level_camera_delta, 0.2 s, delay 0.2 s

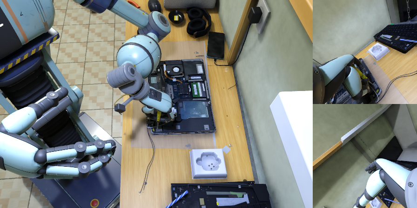R -104 322 184, 69 32 65, 67 8 -74, 96, tips 15 -12 123, 21 106 124, 4 106 125, -13 107 122. L 16 723 415, 0 100 0, -100 0 7, 1, tips 18 -34 106, 21 -55 108, 6 -45 63, -10 -43 56. Camera 814, 1 84 55, 100 -1 0

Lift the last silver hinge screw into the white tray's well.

R500500500 L505493499496499500499t501490495i500510494m500500500r500500500
